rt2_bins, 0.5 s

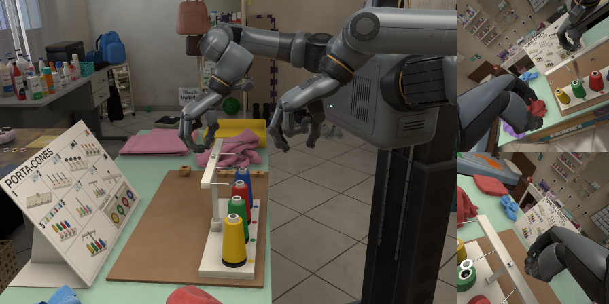R 516 -48 258, 0 1 -100, 100 1 0, 13, tips 17 31 123, 25 62 124, 6 59 124, -13 42 57. L 391 218 340, 0 0 -100, -97 24 0, 34, tips 17 -21 124, 26 -72 124, 6 -73 125, -13 -40 66. Camera 749 888 623, -29 -88 -37, -95 32 -3

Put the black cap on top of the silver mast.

0 112 150 135 127 128 124 255 128 128 128 128 128 128 128 128 128 128 128 128 128 128 128 128 128 128 164 128 128 128 128 128 128 128 128 128 128 128 128
